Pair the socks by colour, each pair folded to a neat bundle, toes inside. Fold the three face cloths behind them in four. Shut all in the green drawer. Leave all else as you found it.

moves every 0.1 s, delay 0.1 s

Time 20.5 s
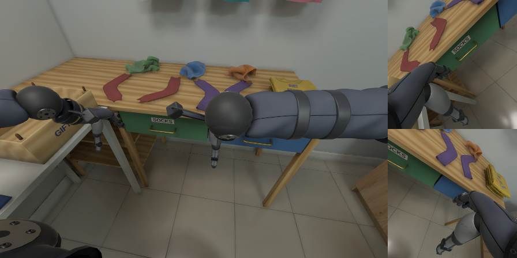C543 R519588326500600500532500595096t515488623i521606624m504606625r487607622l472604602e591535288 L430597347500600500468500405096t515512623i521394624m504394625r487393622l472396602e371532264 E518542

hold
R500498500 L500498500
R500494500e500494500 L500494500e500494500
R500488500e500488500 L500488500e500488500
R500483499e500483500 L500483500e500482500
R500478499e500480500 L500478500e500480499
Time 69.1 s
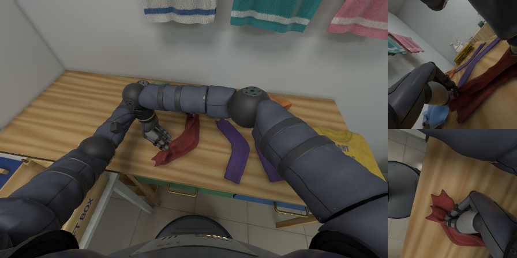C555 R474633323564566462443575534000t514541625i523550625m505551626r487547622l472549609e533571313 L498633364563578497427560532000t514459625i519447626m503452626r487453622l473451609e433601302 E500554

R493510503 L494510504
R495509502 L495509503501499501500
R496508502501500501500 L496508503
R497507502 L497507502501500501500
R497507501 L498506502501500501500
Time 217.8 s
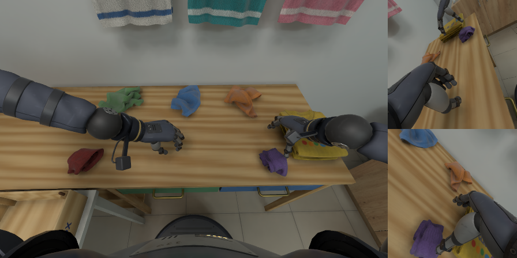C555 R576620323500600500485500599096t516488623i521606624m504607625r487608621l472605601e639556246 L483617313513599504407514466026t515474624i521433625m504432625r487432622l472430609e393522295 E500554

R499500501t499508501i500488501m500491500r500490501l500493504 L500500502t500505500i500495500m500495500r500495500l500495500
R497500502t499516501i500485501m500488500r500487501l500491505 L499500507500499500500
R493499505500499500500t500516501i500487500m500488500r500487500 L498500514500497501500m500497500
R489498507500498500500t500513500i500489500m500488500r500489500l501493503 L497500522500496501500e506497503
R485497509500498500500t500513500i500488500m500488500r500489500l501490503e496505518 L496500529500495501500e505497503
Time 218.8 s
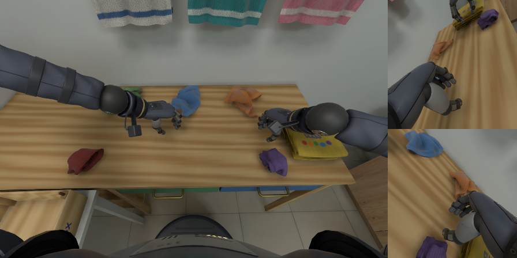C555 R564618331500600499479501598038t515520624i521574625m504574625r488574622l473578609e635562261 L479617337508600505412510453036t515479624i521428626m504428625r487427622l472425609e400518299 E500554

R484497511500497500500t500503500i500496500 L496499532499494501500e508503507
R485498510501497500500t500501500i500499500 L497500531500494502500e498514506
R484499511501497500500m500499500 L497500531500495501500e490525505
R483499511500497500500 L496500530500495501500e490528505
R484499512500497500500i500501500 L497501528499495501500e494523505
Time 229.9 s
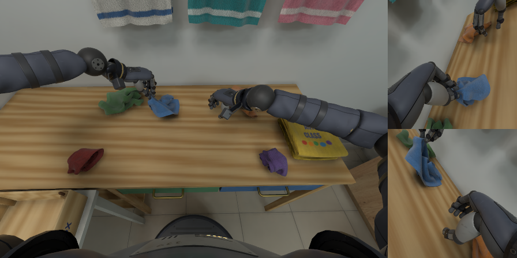C555 R525621358486597518442477579036t515521624i521572625m504572625r488573622l472575609e616574290 L460606368512599510422515439000t515462626i521447626m503449626r487453622l472451610e384542293 E500554

R512497493506490506500 L509471486503505495500
R512496492506490507500 L509469484503505494500e490495487
R512495492506489507500 L510468483504505494500e491494487
R512495492506489507500 L510468483504505494500e491496487
R511496493506491507500 L509472484503505494500
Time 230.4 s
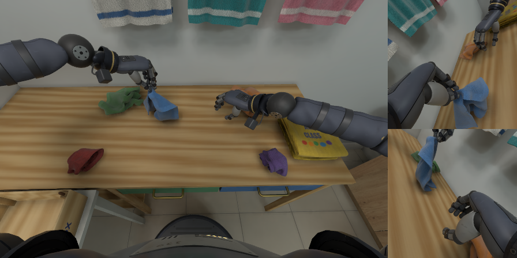C555 R531618354471592525432462563036t515521624i521572625m504572625r488573622l472575609e625569280 L465589360522596515419527448000t515462626i521447626m503449626r487453622l472451610e379539286 E500554

R509497493505492506500 L507476486502505495500
R508497495504493506500 L506479488502504495500
R508497497503494505500 L506482489502504496500
R506498497503495504500e504508490 L505484491502503497500
R505498496503495504500e504518486 L505485491502503497500
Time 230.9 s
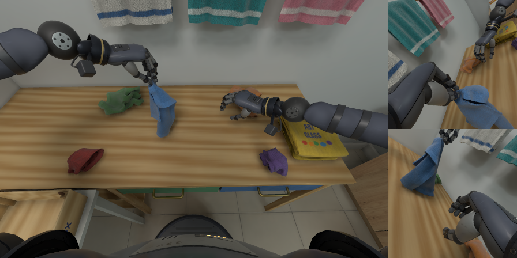C555 R535616351459587528430451551036t515521624i521572625m504572625r488573622l472575609e629565275 L469578354531594517418535455000t515462625i521447626m503448626r487453622l472451610e376540282 E500554

R505497495503494504500 L506484491502503496500
R506497495503494504500 L506483490502504496500
R506497496504495504500 L504485491502503496500
R504498497503496503500 L503489493501502497500
R502499498 L502494496
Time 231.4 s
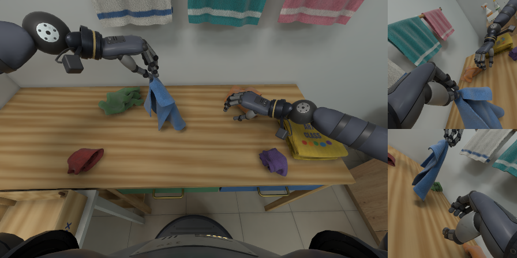C555 R538615349451582529429443542036t515521624i521572625m504572625r488573622l472575609e630575268 L472570349538591519418542461000t515462625i521447626m503448626r487453622l472451610e374540280 E500554

R500500500500499501500
hold
hold
hold
hold
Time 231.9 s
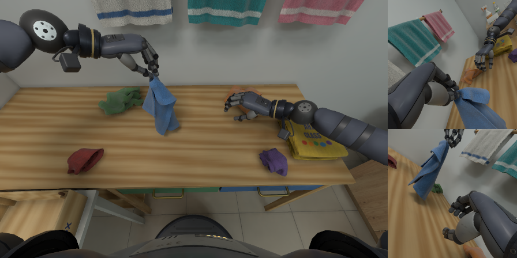C555 R538615349450582528429442541036t515521624i521572625m504572625r488573622l472575609e629576268 L472570349538591518418542461000t515462625i521447626m503448626r487453622l472451610e374540280 E500554

L500500500
hold
hold
hold
hold
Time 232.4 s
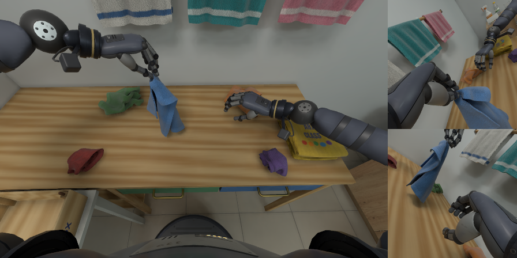C555 R538615349450582528429442541036t515521624i521572625m504572625r488573622l472575609e629576268 L472570349538591518418542461000t515462625i521447626m503448626r487453622l472451610e374540280 E500554

hold
hold
hold
hold
hold
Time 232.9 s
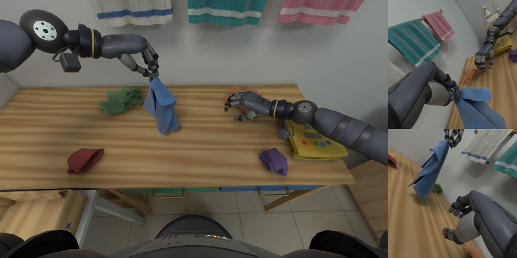C555 R538615349450582528429442541036t515521624i521572625m504572625r488573622l472575609e629576268 L472570349538591518418542461000t515462625i521447626m503448626r487453622l472451610e374540280 E500554

hold
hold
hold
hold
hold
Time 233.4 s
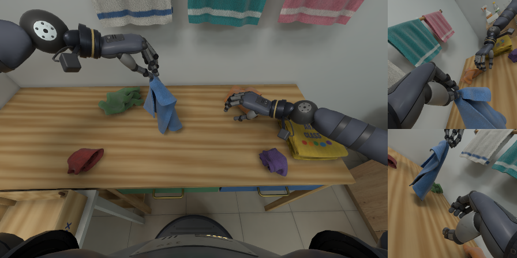C555 R538615349450582528429442541036t515521624i521572625m504572625r488573622l472575609e629576268 L472570349538591518418542461000t515462625i521447626m503448626r487453622l472451610e374540280 E500554

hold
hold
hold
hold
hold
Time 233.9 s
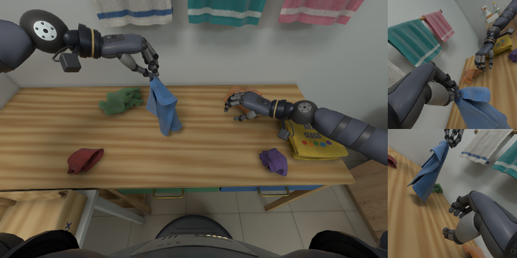C555 R538615349450582528429442541036t515521624i521572625m504572625r488573622l472575609e629576268 L472570349538591518418542461000t515462625i521447626m503448626r487453622l472451610e374540280 E500554

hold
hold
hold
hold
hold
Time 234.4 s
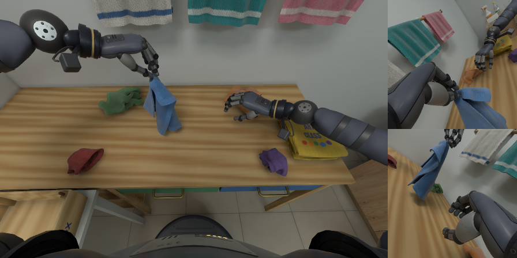C555 R538615349450582528429442541036t515521624i521572625m504572625r488573622l472575609e629576268 L472570349538591518418542461000t515462625i521447626m503448626r487453622l472451610e374540280 E500554

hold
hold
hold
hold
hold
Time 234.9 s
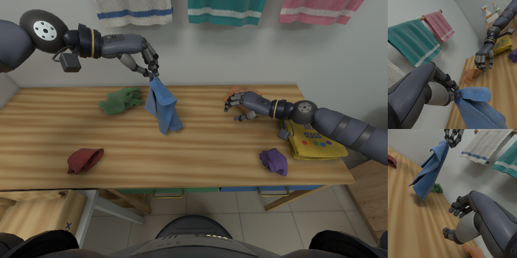C555 R538615349450582528429442541036t515521624i521572625m504572625r488573622l472575609e629576268 L472570349538591518418542461000t515462625i521447626m503448626r487453622l472451610e374540280 E500554

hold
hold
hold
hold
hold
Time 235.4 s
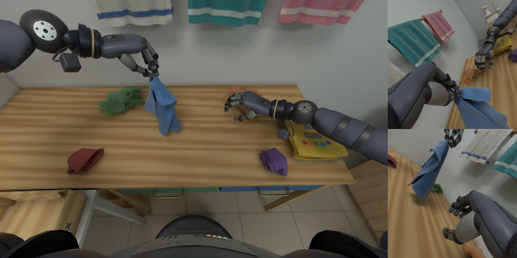C555 R538615349450582528429442541036t515521624i521572625m504572625r488573622l472575609e629576268 L472570349538591518418542461000t515462625i521447626m503448626r487453622l472451610e374540280 E500554

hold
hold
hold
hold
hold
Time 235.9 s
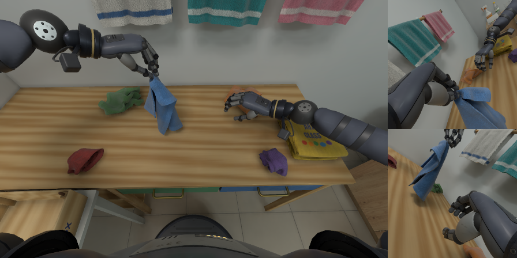C555 R538615349450582528429442541036t515521624i521572625m504572625r488573622l472575609e629576268 L472570349538591518418542461000t515462625i521447626m503448626r487453622l472451610e374540280 E500554

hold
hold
R501500499 L499500496
R501500499500501499500 L497500491
R502499498499501498500 L494499484
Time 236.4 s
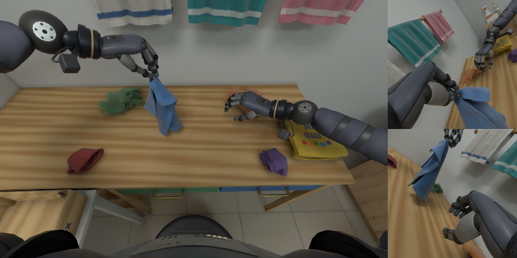C555 R538615349450582528429443542036t515521624i521572625m504572625r488573622l472575609e630576267 L472570347538591518418542461000t515462625i521447626m503448626r487453622l472451610e373540278 E500554

R502499498499501498500 L492499479501499500500e490498480
R502499497499502497500 L491499475
R503500496498503496500 L491498473500499500500
R504499497498503496500 L491499473499498500500
R504499497498503496500 L492500476
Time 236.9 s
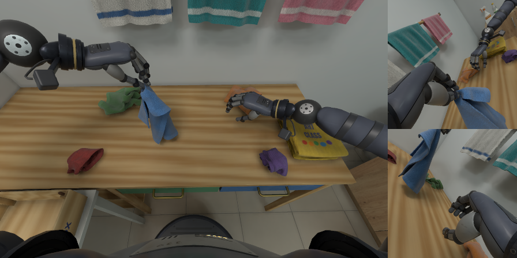C555 R540615348456586528428448546036t515521624i521572625m504572625r488573622l472575609e631570268 L467569335538591520419542459000t515462625i521447626m503448626r487453622l472451610e368541266 E500554

R504499497498503496500 L494500482500499500500
R504499497498503496500 L496500489500499500500
R505500497497503496500 L499502495499498500500
R505500497496503495500 L502505499499499501500
R505500496496504495500 L505509501499499502500
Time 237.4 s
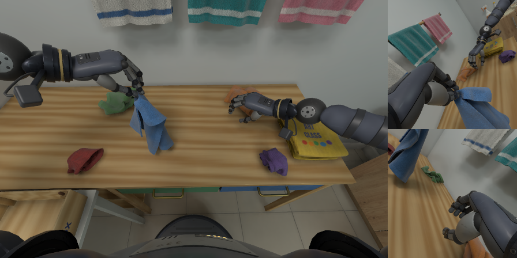C555 R542615346465590526427456552036t515521624i521572625m504572625r488573622l472575609e632562268 L465570329537591520420542457000t515462625i521447626m503448626r487453622l472451610e366543261 E500554

R505499496496504495500 L507512502499498502500
R505499496496504495500 L508513503499498502500
R505499497496504495500e500492501 L508514503498498503500
R505500497496504496500 L508516506498498503500
R504500498497503496500 L508516509498498504500
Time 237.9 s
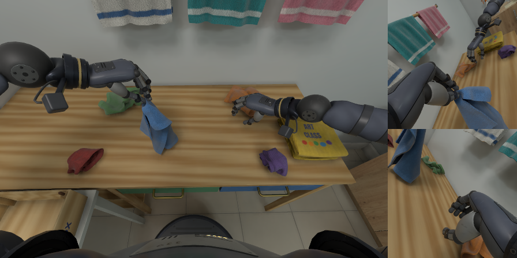C555 R545615344474594521428467561036t515521624i521572625m504572625r488573622l472575609e633558268 L469578331532593519420537453000t515462625i521447626m503448626r487453622l472451610e368541267 E500554

R504500498497503496500 L509517514497498505500
R503499498497503497500 L510518518497498505500e514489526
R503499498498502497500 L511519521497498506500
R503499498498502497500 L511519524497497506500
R503500498497502497500 L511520525496497506500
